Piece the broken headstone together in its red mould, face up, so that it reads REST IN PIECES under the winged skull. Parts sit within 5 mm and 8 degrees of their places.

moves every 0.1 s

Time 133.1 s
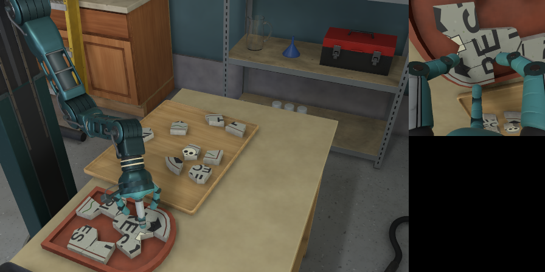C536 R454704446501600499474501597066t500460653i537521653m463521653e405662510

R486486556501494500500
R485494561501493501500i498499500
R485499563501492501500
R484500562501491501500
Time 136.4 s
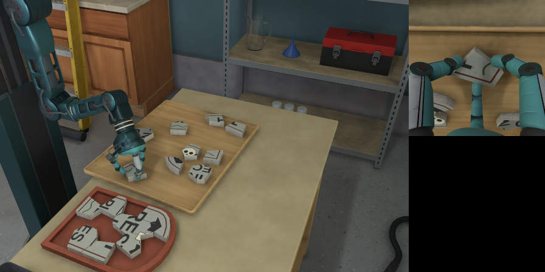C536 R441715502500600501447499585050t500467652i529517652m471517652e374676543

R500475499500503500500
R499467497500514500500
R497472494500531501500
R495482492500544501500
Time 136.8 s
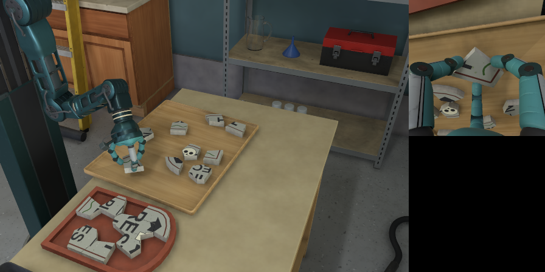C536 R440704500500600501467499594049t500467652i529517652m471517652e379675540

R495489491500550501500
R501491483498550497500
R512490468492548492500
R520489453488546486500
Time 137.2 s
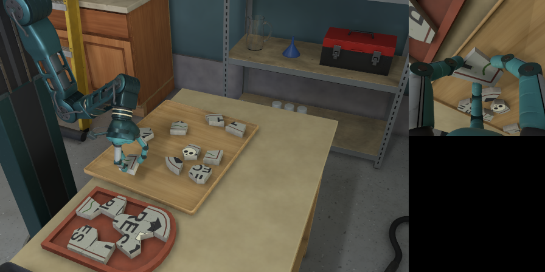C536 R441700493505600495536503593049t500467652i529517652m471517652e391673535

R523490444487545482500
R523491440488543477500
R522490442491542473500
R521490448495540469500
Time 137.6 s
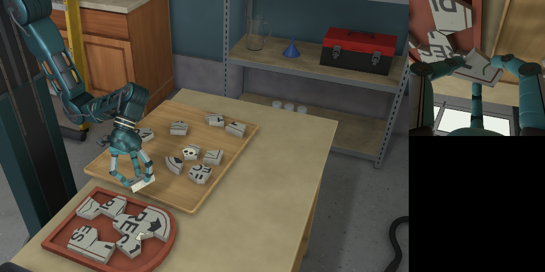C536 R451696468525592470584495554049t500467652i529517652m471516652e400669526

R520491457499538466500
R521493468503536464500
R521494479508535463500
R520495487513535464500
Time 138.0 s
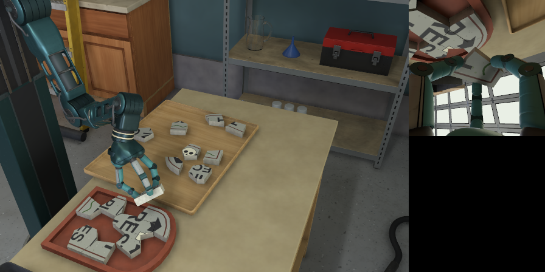C536 R460692453547575454586449504049t500467652i529517652m471516652e402667519

R517496494517535467500
R514497500521535469500
R510499506525535472500
R505500510529535475500
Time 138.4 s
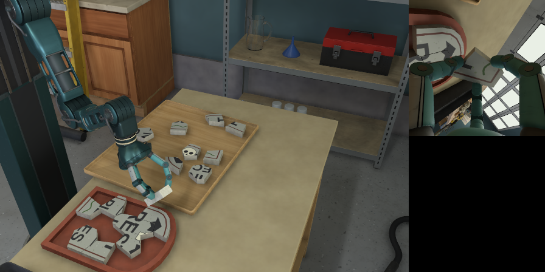C536 R467691452553567448544426450049t500467652i529517652m471516652e401666516

R501501513532534479500
R494503516534534484500
R488504518536534488500
R479506518536535492500
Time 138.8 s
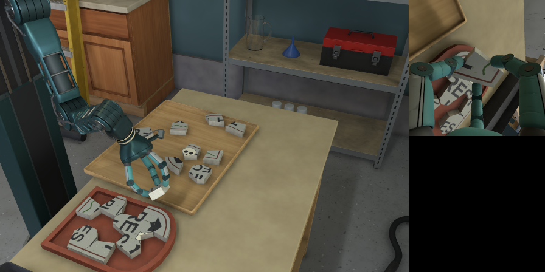C536 R465692459546578457492456411049t500467652i529517652m471517652e398666514

R470506518536536497500
R459508518534537502500
R450509517532539506500
R444510518528542510500
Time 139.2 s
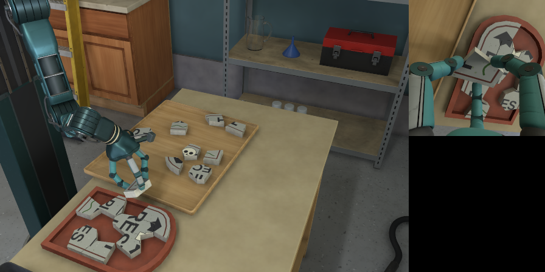C536 R448696467528594479443499418049t500467652i529517652m471517652e390669515

R442510520524543514500
R448510518519544514500
R462508512513546512500
R476507504508548508500i485492495m515493495
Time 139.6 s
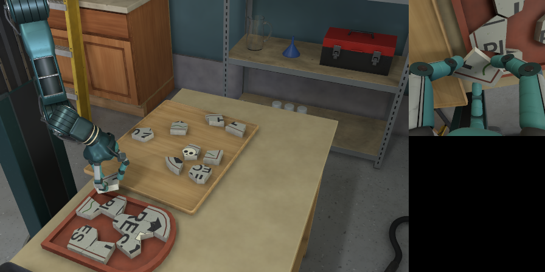C536 R426700474503600498405502470049t500467652i529517652m471517652e382673523

R487506497503549503500i485492495m515493495
R493506493500546501500i485492495m515493495
R496506493500541500500i485493495m515493495
R497509495500532500500i485493495m515493495
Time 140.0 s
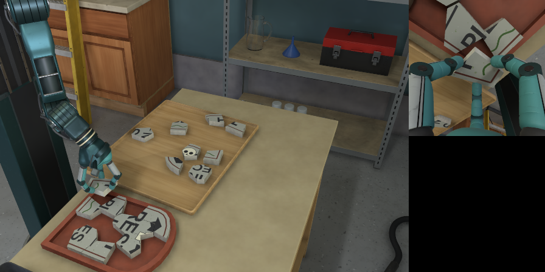C536 R422703472500600501406500535049t500467652i529517652m471517652e379674530

R498513496499522500500i485493495m515493495
R499512498499512500500i485493495m515493495
R500506500500505500500i485493495m515493495
R500501500i485493495m515493495
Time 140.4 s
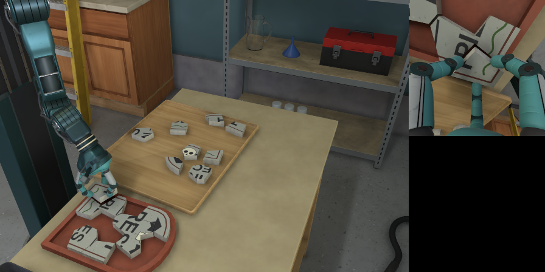C536 R422707471500600501416500555049t500467652i529517652m471517652e378675534

Ri485493495m515493495
Ri485493495m515493495
R500501500i485493495m515493495
R500502499500500501500i485493495m515493495
R501504499i485493495m515493495
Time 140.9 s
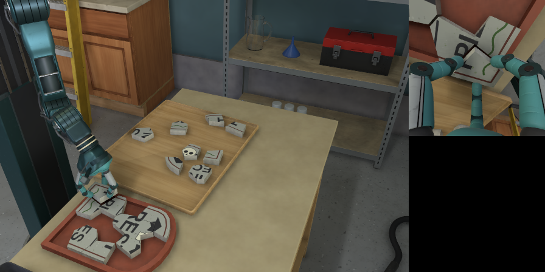C536 R422708471500600501416500555049t500467652i529517652m471517652e378675534

R501505500i485493495m515493495
R500506501i485493495m515493495
R500507501i485493495m515493495
R500507500498501500500i485493495m515493495
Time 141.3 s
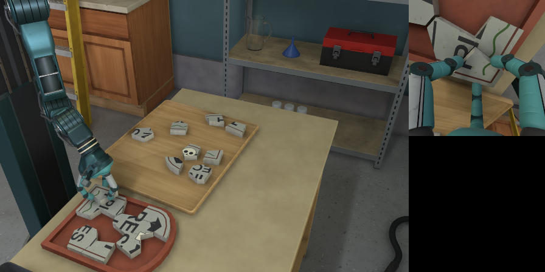C536 R422710471499600501416499555049t500467652i529517652m471517652e378675534

R500505500496500500500i485493495m515493495
R500503501495500500500i485493495m515493495
R500502501i485493495m515493495
R500502500i485493495m515494495
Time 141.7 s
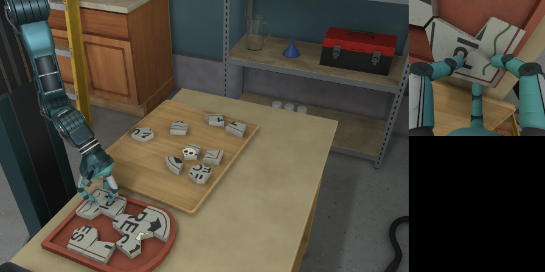C536 R422712471499600495416502555049t500467652i529517652m471517652e376675537

Ri485493495m515494495
Ri485493495m515494495
Ri485493495m516494495
Ri485493495m516494495
Rt500505499i492497498m508497498
Rt500499500i499500500m501500500
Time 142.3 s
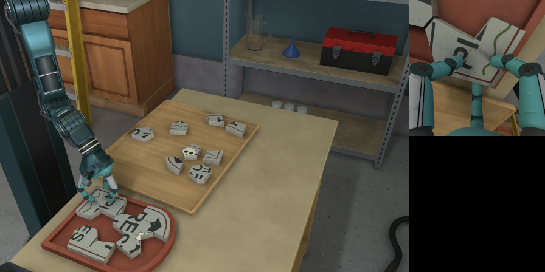C536 R422712471499600495417502555050t500467652i529517652m471517653e376675537

Ri501500500m499500500
Rt500498500i501501500m499501500
Rt500498500i502501500m499501499
Rt500497500i503502500m499501499
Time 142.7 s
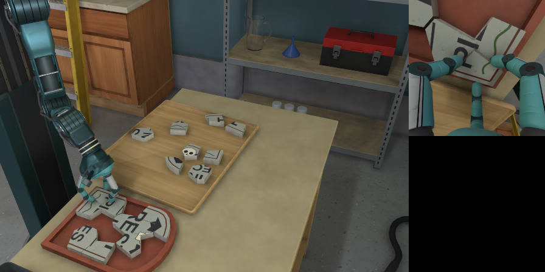C536 R422712471499600495416502555053t500465652i530517652m469518652e376675537

Rt500496500i504503500m498501499
Rt500496500i505503500m498501500
Rt500496500
Ri503502501
hold
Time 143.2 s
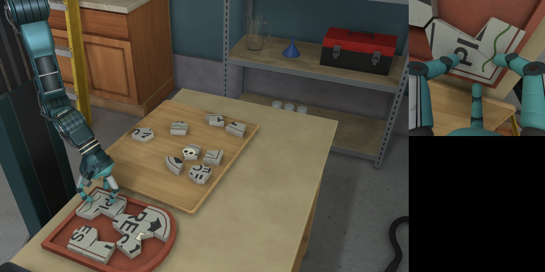C536 R422712471499600495416502555061t500460652i534519652m467519652e376675537

hold
R505486506500498500500t500494500i509505501m494504500
R511472515501495500500t500492500i513507500m491505500
R520469532502489500500i508504500
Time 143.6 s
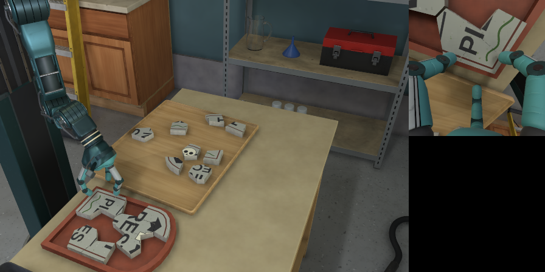C536 R425705475500600496414502551077t500454652i542525652m461522652e377675537

R528477548503483500500i502501500
R531488560503479500500i498499500
R530496566503477500500
R525500569502476501500
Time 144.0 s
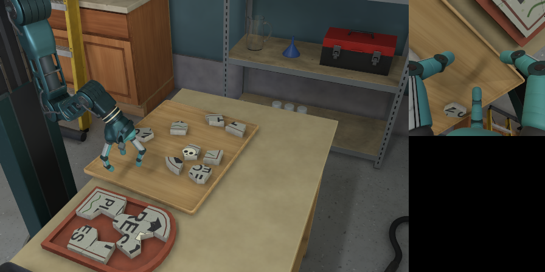C536 R437700500500600499403500523079t500452652i542524652m458524652e376675540

R520500571502475500500
R515501572502474500500
R510501573501473500500
R505501573501473500500
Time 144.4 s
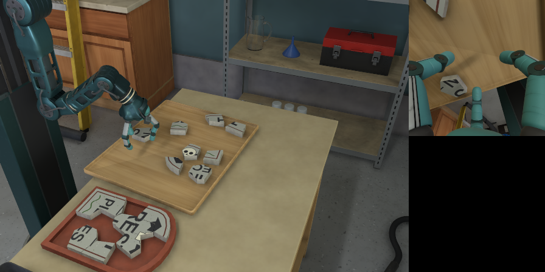C536 R443700530499600499401499485079t500452652i542524652m458524652e372676543

R501502570501474499500
R497507563502477499500
R494513552502480500500
R494517535502486500500
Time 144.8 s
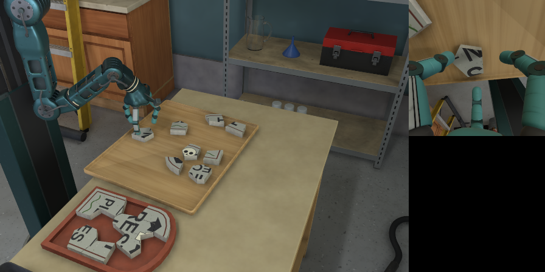C536 R441704554500600499411499455079t500452652i542524652m458524652e368675543

R496517520501492500500
R499511509
hold
hold
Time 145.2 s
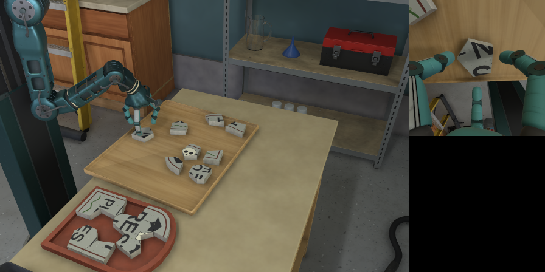C536 R441707558500600500413499451079t500452652i542524652m458524652e365675542

hold
R500506500
R500512500
R500515500
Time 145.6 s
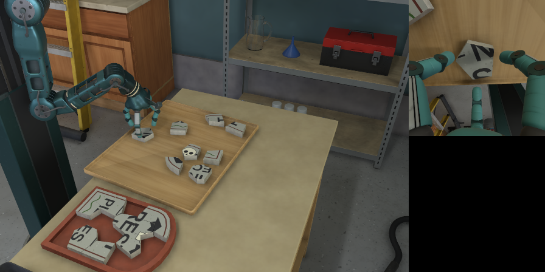C536 R441711557500600500413500451079t500452652i542524652m458524652e364675542

R501513500
R500511500
R500508500
hold
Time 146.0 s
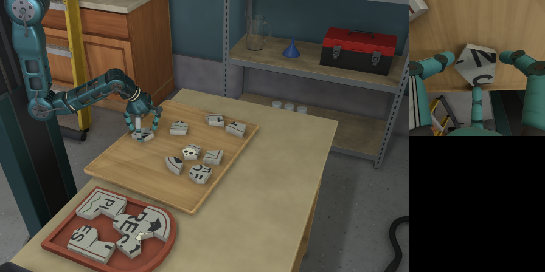C536 R441715558500600500413500452079t500452652i542524652m458524652e363675542

R500501500
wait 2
Rt500505500i496498500m504498500
hold
Ri496498500m504498500
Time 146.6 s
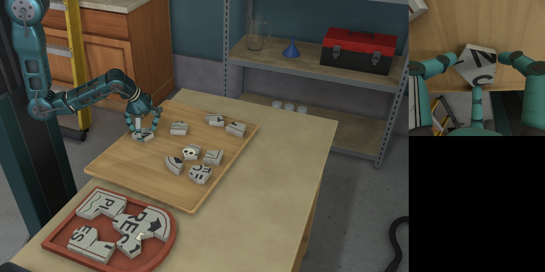C536 R441715558500600500413500451072t500456652i539523652m461522652e363675542

Rt500504500i496498500m504498500
Rt500504500i496498500m504498500
Rt500504500i496498500m504498500
Rt500501500
Rt500506499i492495498m508495498
Rt500510498i486492497m513492497
Rt500511497i486492496m514492496
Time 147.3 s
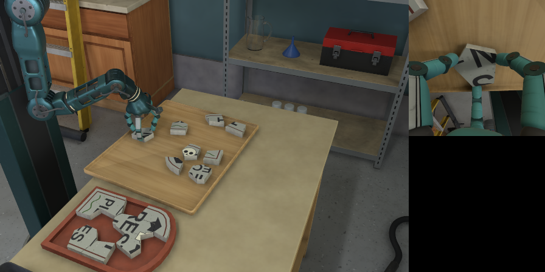C536 R441715557500600500413500451065t500459652i535520652m464520652e363675542

R500491499
R500475499501499500500
R507465489501490500500t500511498
R517467470500474500500
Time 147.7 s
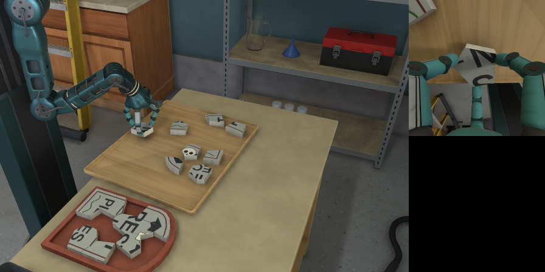C536 R442706556500600501415500447064t500459652i535520652m465520652e367675543

R525477452499461499500
R530488442500456498500
R536494442499461494500
R544493448499472488500
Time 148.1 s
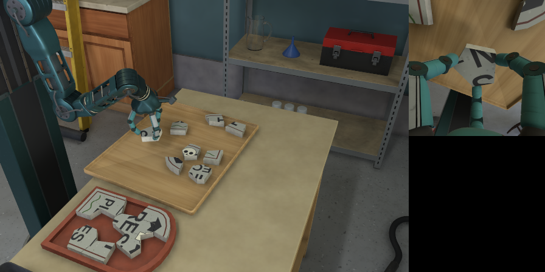C536 R454700534504600501457503410064t500459652i535520652m465520652e389674537

R548492452497481484500
R547492452495485484500
R543493449491485484500i488492497m512492497
R540494445487485485500i488492497m512492497
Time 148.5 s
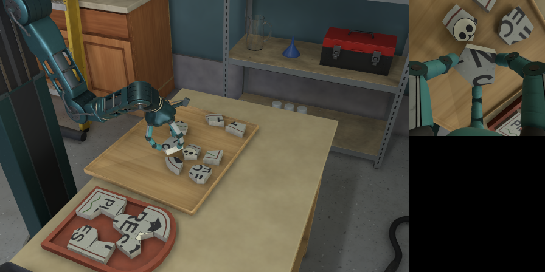C536 R474697514526597498482503402064t500459652i535520652m465520652e403668526

R535494441483485487500i488492497m512491497
R529494439480484489500i488492497m512491497
R522494437475482492500i488492497m512491497
R515494435471479495500i488492497m512491497
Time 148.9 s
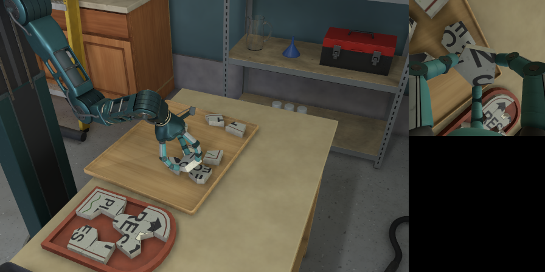C536 R487695488543588481505477403064t500459652i535520652m465520652e412661516

R507495433469475500500i488492497m512491497
R499496433467471505500i488492497m512491497
R489497436467468511500i489492497m512491497
R480499441469465518500i489491497m511491497
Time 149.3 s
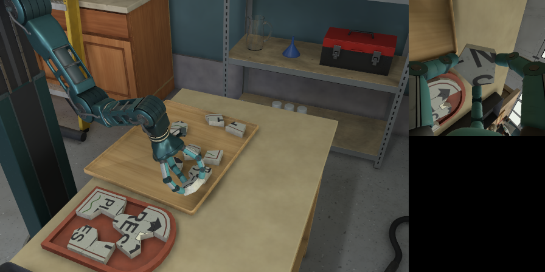C536 R487693459551578464542441432064t500459652i535520652m465520652e416655508

R470500448474464524500i489491497m511491497
R461502455480464529500i489491497m511491497
R452505463488465532500i489491497m511491497
R443508470496466534500i489491497m511490497
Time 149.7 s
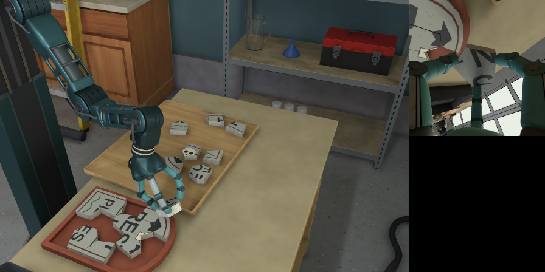C536 R472694440539586466587454483064t500459652i535520652m465520652e417650501

R438510479504470533500i489491497m511490497
R436512488510475529500i489491497m511490497
R441515496514481523500i489491497m511490497
R449517502515486517500i489491497m511490497
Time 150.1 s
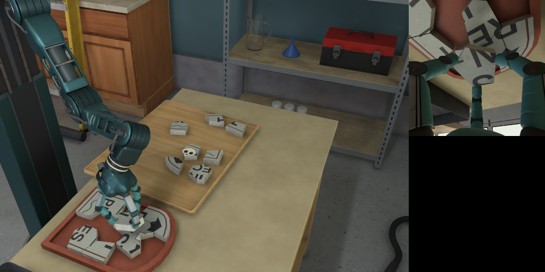C536 R445699435511599488598491515064t500459652i535520652m465520652e414647495

R462518503512490512500i489491497m511490497
R477519499507493506500i489491497m511490497
R490515496502495503500i489491497m511490497
R497507497i489490497m511490497
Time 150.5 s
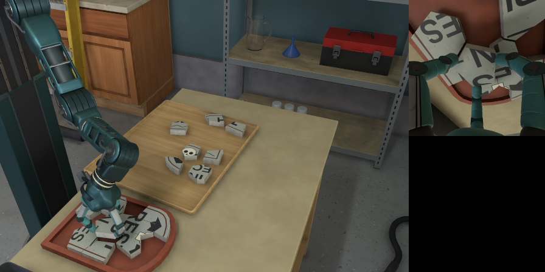C536 R434707435500600501596500526064t500459652i535520652m465520652e411647492

Rt500512497i489490497m510490497
Ri489490497m510490497
Ri490490497m510489497
R500500500i490490497m510489497
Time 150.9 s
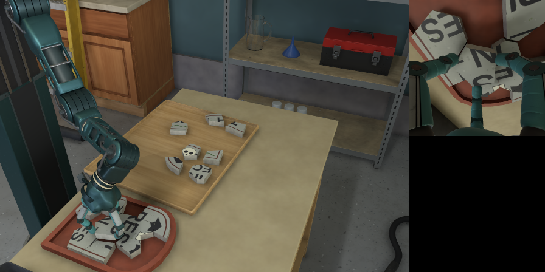C536 R434707435500600500596500527064t500459652i535520652m465520652e411647492

R500502499500502500500i490490497m510489497
R500503499i490490497m510489497
R500504499i490490497m510489497
R500506500i490490497m510489497
